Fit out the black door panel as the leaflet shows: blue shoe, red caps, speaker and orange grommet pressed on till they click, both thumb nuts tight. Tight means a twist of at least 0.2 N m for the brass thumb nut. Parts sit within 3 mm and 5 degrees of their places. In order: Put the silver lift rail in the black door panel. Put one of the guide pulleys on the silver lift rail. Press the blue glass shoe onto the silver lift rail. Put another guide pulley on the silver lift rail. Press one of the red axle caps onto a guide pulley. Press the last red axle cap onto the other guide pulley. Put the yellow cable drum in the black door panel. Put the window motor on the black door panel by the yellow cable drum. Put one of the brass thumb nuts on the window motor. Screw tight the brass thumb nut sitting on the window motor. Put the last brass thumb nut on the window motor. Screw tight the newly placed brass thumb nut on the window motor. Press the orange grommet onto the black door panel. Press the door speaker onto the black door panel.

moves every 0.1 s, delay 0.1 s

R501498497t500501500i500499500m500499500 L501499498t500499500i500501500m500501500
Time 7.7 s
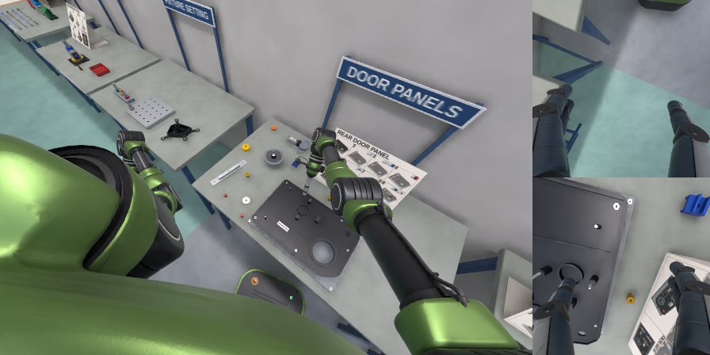C558 R547698367500600500537500593126t500425646i512574647m488574647e552611302 L356697362500600500463500407126t500575645i512426647m488426647e414636309

R501500501503503501500t500509500i500491500m500491500 L507500501500504500500t500491500i500509500m500509500
R503502507508507503500t500512500i500488500m500488500 L516502505500510500500t500488500i500512500m500512500
R507505512515514504500t500511500i500489500m500489500 L530505512500520500500t500489500i500511500m500511500
R512506514520521506500t500510499i500490499m500490499 L542508517500528500500t500489500i500511500m500511500
R515504508523527506500t500511500i500489500m500489500 L551510521500534500500t500489500i500511500m500511500
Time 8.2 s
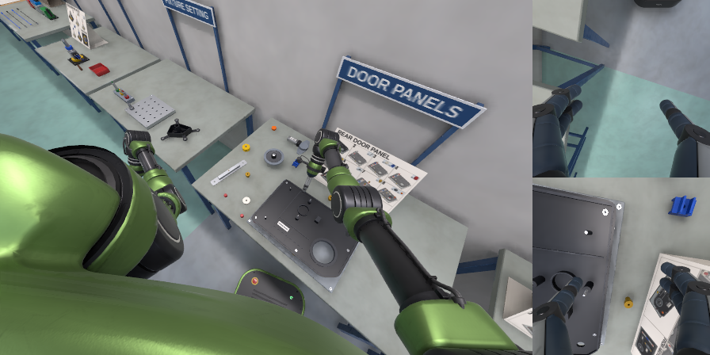C558 R549700371497599516551488585100t500441646i512558647m488558647e555621295 L366699366500600500444500417100t500559646i512442647m488442647e420639307

R517500491521531505500t500511500i500489500m500489500 L554511522500536500500t500489500i500511500m500511500
R517496474518533504500t500512500i500488500m500488500 L555512523501537500500t500489500i500511500m500511500
R515494454512533503500t500511500i500489500m500489500 L558513525501540500500t500489500i500511500m500511500
R513493438506532502500t500511500i500489500m500489500 L563514527501544500500t500489500i500511500m500511500
R511494426500529500500t500511500i500488500m500488500 L568514529501547500500t500489500i500511500m500511500
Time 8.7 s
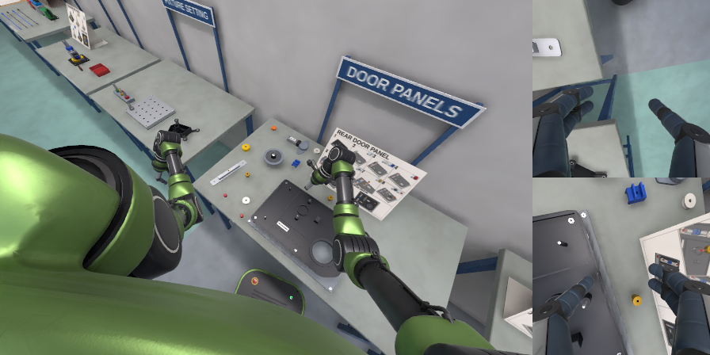C558 R555698359505594534583477551066t500458646i512541647m488541647e557645266 L388704377500600499409500460067t500543646i512459647m488459647e432645304

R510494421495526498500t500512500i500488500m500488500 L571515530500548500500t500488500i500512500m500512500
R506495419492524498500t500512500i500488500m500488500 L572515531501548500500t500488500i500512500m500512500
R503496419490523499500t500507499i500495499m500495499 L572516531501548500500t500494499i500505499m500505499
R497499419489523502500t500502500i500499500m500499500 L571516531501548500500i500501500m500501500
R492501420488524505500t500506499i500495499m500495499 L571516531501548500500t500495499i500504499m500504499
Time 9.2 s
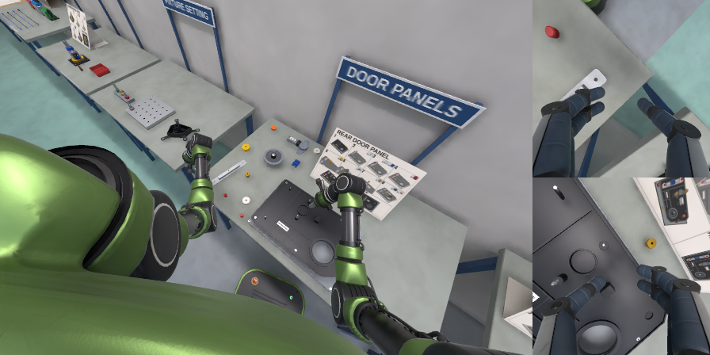C558 R556697327515597520595481523043t500470645i512530647m488530647e553655237 L417711391499600499403500526045t500531645i512469647m488469647e443648300

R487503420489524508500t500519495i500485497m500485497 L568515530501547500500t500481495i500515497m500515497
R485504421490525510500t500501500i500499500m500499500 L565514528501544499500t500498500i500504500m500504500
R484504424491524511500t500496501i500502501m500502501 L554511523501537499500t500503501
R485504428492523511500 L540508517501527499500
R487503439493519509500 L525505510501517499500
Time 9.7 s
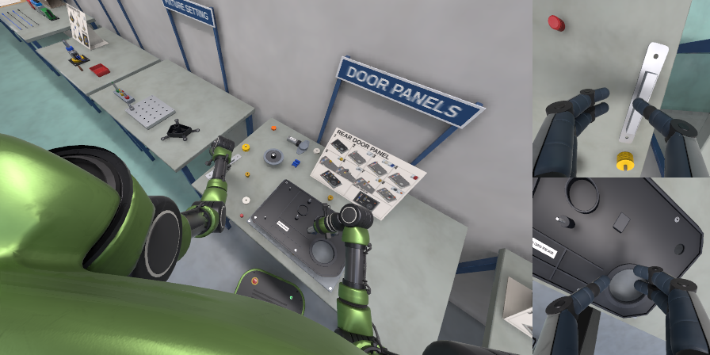C558 R551698299507600505600494494036t500473645i512526647m488526647e549656211 L438716400499600500428500569035t500527645i512474646m488474646e449647303

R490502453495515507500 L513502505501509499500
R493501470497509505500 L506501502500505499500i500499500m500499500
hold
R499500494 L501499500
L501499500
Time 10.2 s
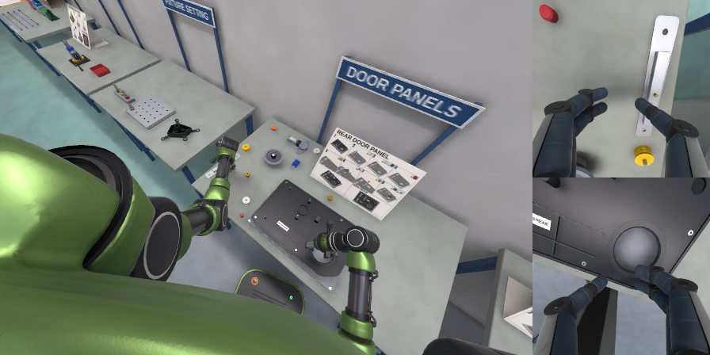C558 R548699287500600500598500481037t500472645i512527647m488527647e546654199 L442717402500600500435500576038t500528645i512473646m488473646e450647304

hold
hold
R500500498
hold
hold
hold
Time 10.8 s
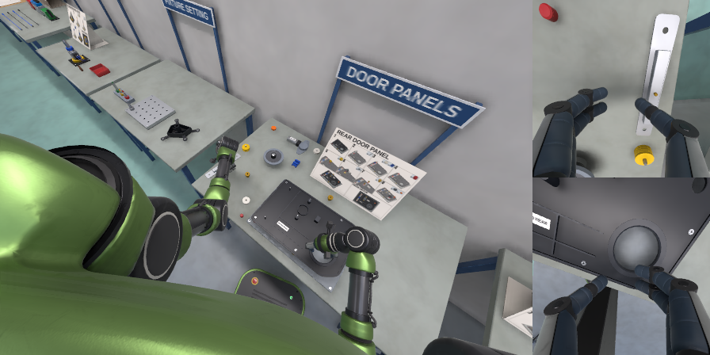C558 R548699286500600500598500481037t500472645i512527647m488527647e546654199 L442717402500600500434500576038t500528645i512473646m488473646e450647304

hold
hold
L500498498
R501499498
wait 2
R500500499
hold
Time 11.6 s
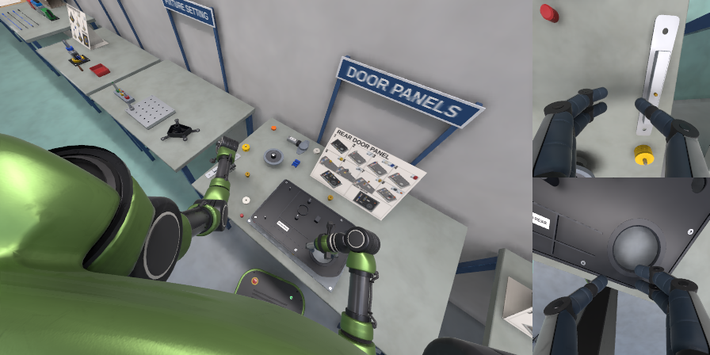C558 R548699286500600500598500481037t500472645i512527647m488527647e546653199 L442717402500600500434500576038t500528645i512473646m488473646e450647303

hold
L493501507
L486504515501499500500
L478506524501498500500
L475509528
L477513526
L482517520501499500500
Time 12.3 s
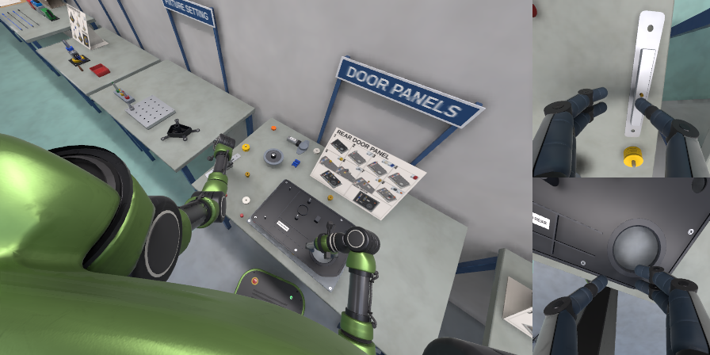C558 R548699286500600500598500481037t500472645i512527647m488527647e546654199 L434720411500600500433500574038t500528645i512473646m488473646e448641314

L490521511
L495521504
L499515500
hold
hold
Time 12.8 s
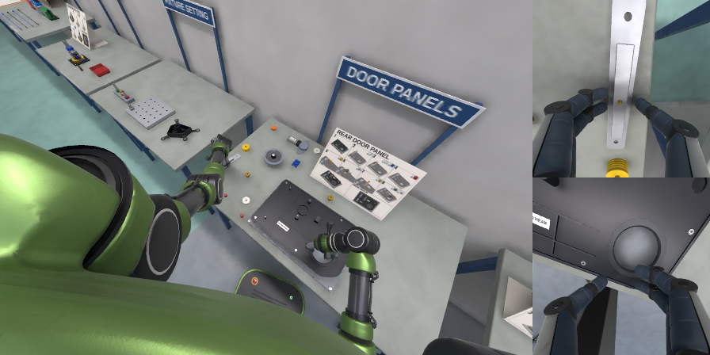C558 R548699286500600500598500481037t500472645i512527647m488527647e546653199 L431727414500600501433500574038t500528645i512473646m488473646e446635321

hold
hold
Lt500496500i500505500m500505500
hold
Lt500496500
Lt500496500i500505500m500505500
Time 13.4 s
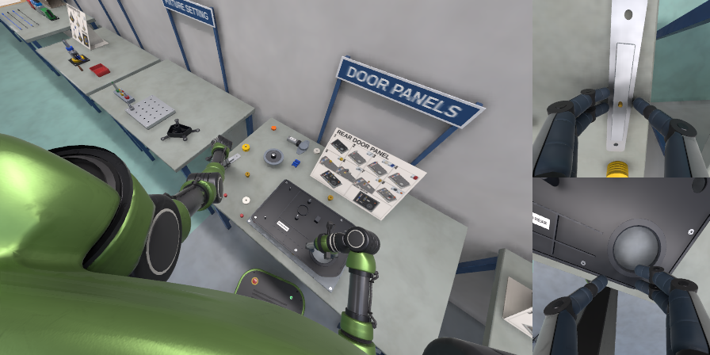C558 R548699286500600500598500481037t500472645i512527647m488527647e546653199 L432727414500600501433500574030t500524645i512477646m488477646e446635321

Lt500496500i500505500m500505500
Lt500496500i500505500m500505500
Lt500496500i500499500m500500501
Lt500496500i500499500m500499500
Lt500496500
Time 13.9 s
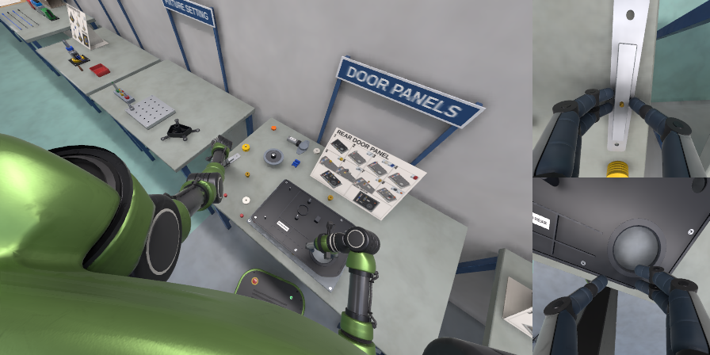C558 R548699286500600500598500481037t500472645i512527647m488527647e546653199 L432727414500600501433500574020t500517645i512480647m488480647e446635321

Lt500499500i500501500m500502499
Lt500495498i500506498m500507498
Lt500487494i500512496m500513496
Lt500479490i500518493m500519493
Lt500479490i500518493m500519493
L500493499
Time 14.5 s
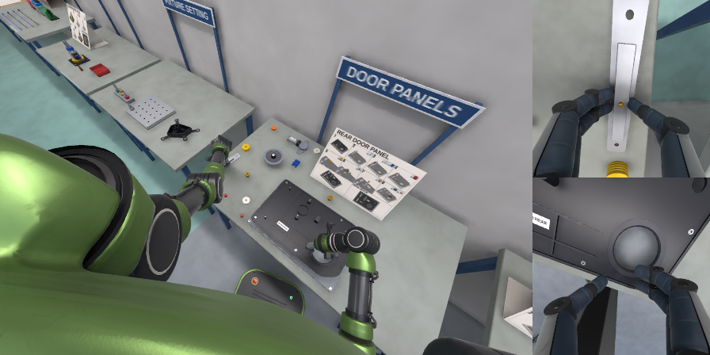C558 R548699286500600500598500481037t500472645i512527647m488527647e546653199 L431727414500600501433500574014t500514644i512483646m488483646e446635322

L500482499m500518493
L506471495
L516463485500499501500
L532465472500498500500
L546473458500497500500
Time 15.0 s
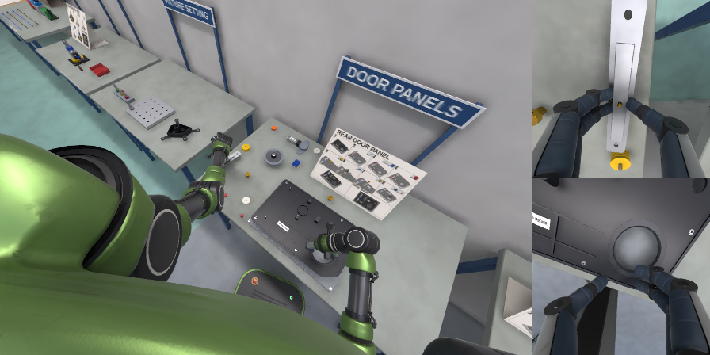C558 R548699286500600500598500481037t500472645i512527647m488527647e546653198 L435718410500600501432499573014t500514644i512483646m488483646e448642312

L557482450499497500500
L561487445499497500500
L563489445499497500500
L563490444500497500500
L563490444500497500500
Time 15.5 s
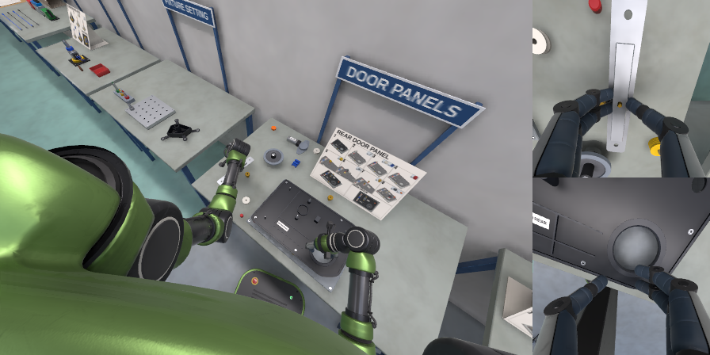C558 R548699286500600500598500481037t500472645i512527647m488527647e546654199 L459712390500600501429499571014t500514644i512483646m488483646e455651292

L563491444500496500500
L563490445499496499500
L563491445499496499500
L564491445499497499500
L564491444499497500500
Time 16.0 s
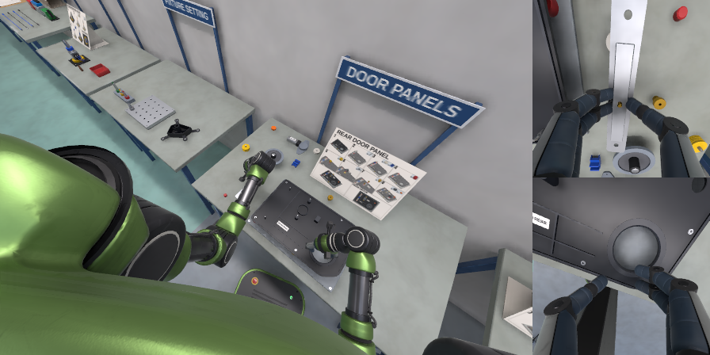C558 R548699286500600500598500481037t500472645i512527647m488527647e546654199 L487708366500600501425499567014t500514644i512483646m488483646e457654279

L562490446499497500500
L559491448499497500500
L550492456500497499500
L538494467
L524496479
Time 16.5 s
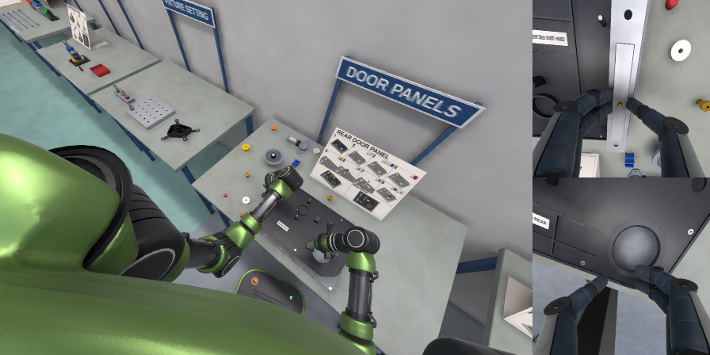C558 R548699286500600500598500481037t500472645i512527647m488527647e546654199 L506705349500600501423499564014t500514644i512483646m488483646e460655275

L514498488499499500500
L508499493
L504499496
L502499497
hold
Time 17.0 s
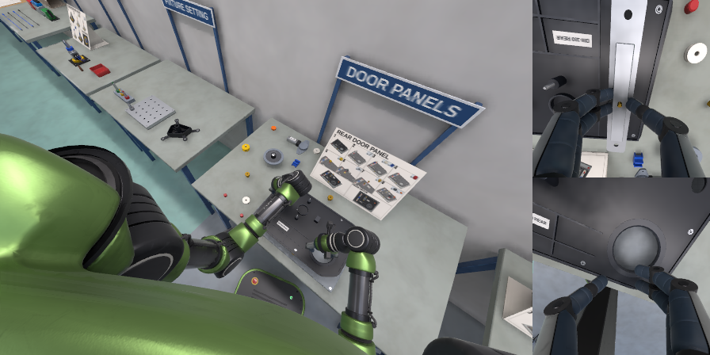C558 R548699286500600500598500481037t500472645i512527647m488527647e546654199 L510705346500600501423499563014t500514644i512483646m488483646e462655275

hold
hold
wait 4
L497503501498501497500
L494506503497501495500
L494509503497501495500
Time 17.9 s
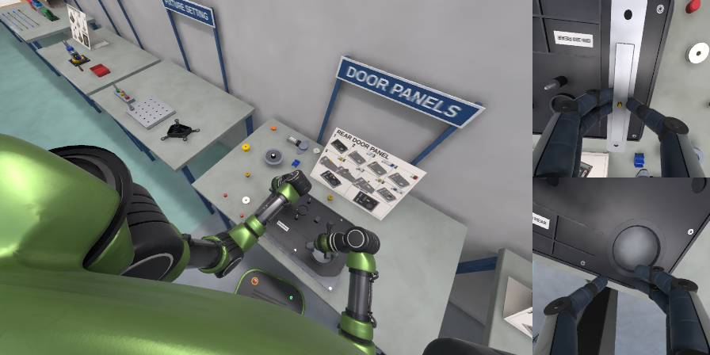C558 R548699286500600500598500481037t500472645i512527647m488527647e546654199 L510706347503600498423503564014t500514644i512483646m488483646e461655275

L496509502
L498509500
L499509499
L500511499500500500500
L500513499
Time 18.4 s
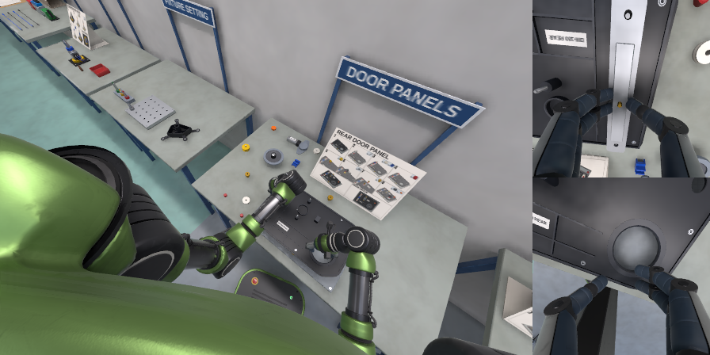C558 R548699286500600500598500481037t500472645i512527647m488527647e546654199 L509710347504600497423505564014t500514644i512483646m488483646e460655275

L500515499
L499514499
L499510499
L499505499
hold
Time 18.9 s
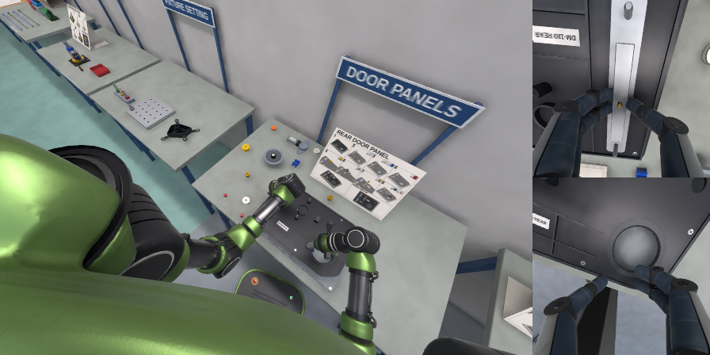C558 R548699286500600500598500481037t500472645i512527647m488527647e546654199 L509715347504600497423505564014t500514643i512483646m488483646e460655275

hold
Lt500486494i500513495m500513495
Lt500495498i500505499m500505499
L500499499t500501500i500499500m500499500
L499498499t500502500i500498500m500498500
Lt500503500i500497500m500497500
L499496499t500503500i500497500m500497500
L500489499
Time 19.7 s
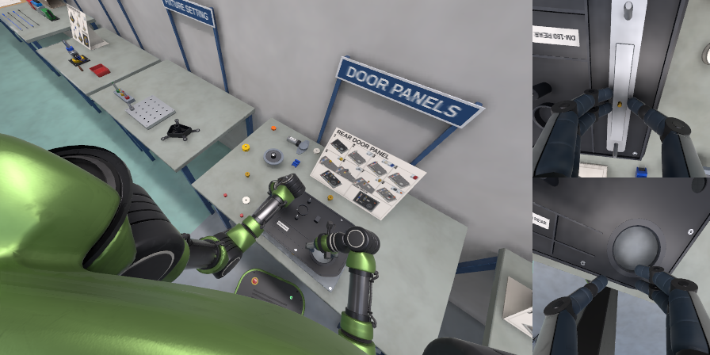C558 R548699286500600500598500481037t500472645i512527647m488527647e546654199 L509714347504600497423505564022t500518644i512479646m488479647e460655275

L500481499t500503501m500498500
L500478499t500504501i500499500
L499481499t500504501m500499500
L499488499t500503501i500499500m500499500
Lt500502501
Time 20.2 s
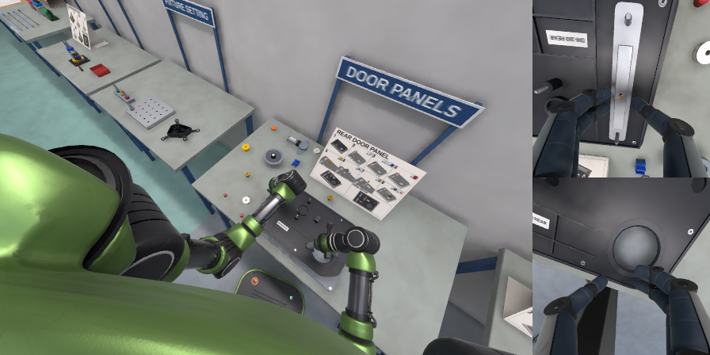C558 R548699286500600500598500481037t500472645i512527647m488527647e546654199 L509708347504600497423505564028t500523645i512478646m488477647e460655275

L500497500
hold
hold
hold
B502501500
B508506500
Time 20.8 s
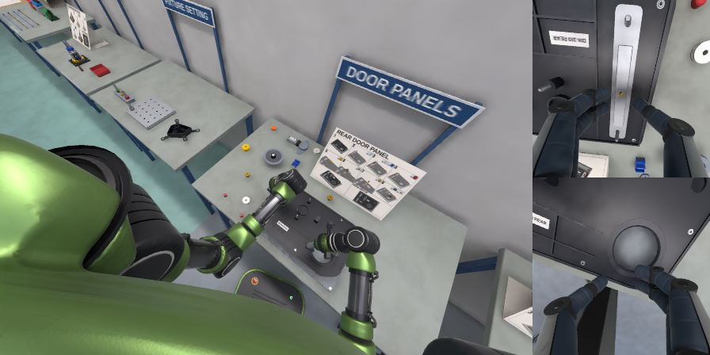C558 R548699287500600500598500481037t500472645i512527647m488527647e546654200 L509707347504600497423505564029t500524646i512477646m488477647e461655275

B516513500
B525520500
B533525500
B540531500
B546536500
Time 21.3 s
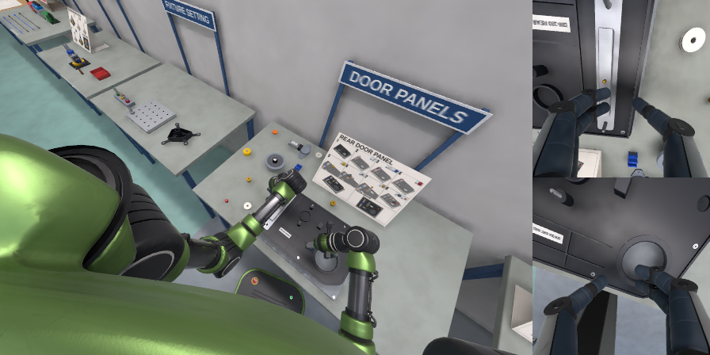C558 R548699287500600500598500481037t500472645i512527647m488527647e546654201 L509707348504600497423505564029t500524646i512477646m488477647e460655276

B551539500
B555541500
B556543500
B556544500
B555543500
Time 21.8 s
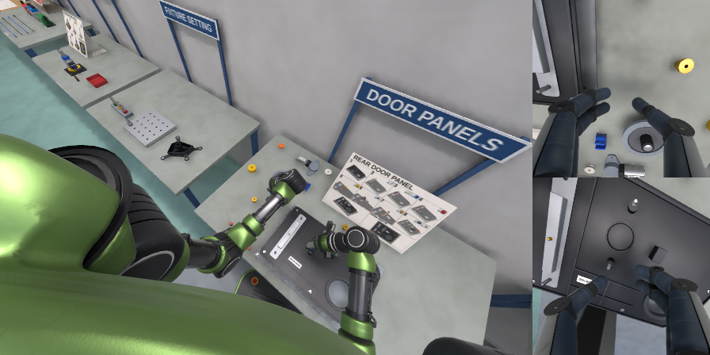C558 R548699287500600500598500481037t500472645i512527647m488527647e545654203 L509707347504600497423505564029t500524646i512477646m488477647e459655279

B553541500
B549538500
B544534500
B538529500
B531523500
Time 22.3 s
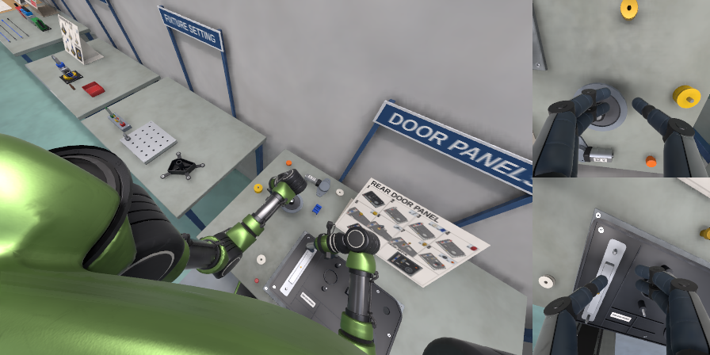C558 R548699286500600500598500481037t500472645i512527647m488527647e546653200 L509708346505600497423505564029t500524646i512477646m488477647e460655276

B522517500
B513511500
hold
hold
hold
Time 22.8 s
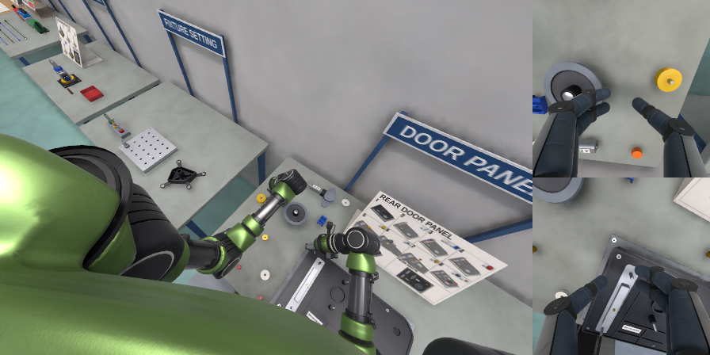C558 R548699285500600500598500481037t500472645i512527647m488527647e546653198 L509707346505600497423505564029t500524646i512477646m488477647e461655274

hold
hold
hold
hold
hold
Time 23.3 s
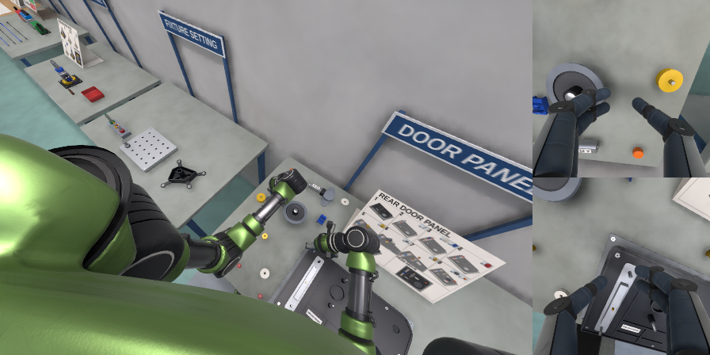C558 R548699286500600500598500481037t500472645i512527647m488527647e546654199 L509708347504600497423505564029t500524646i512477646m488477647e461655275

R499499497
hold
hold
hold
hold
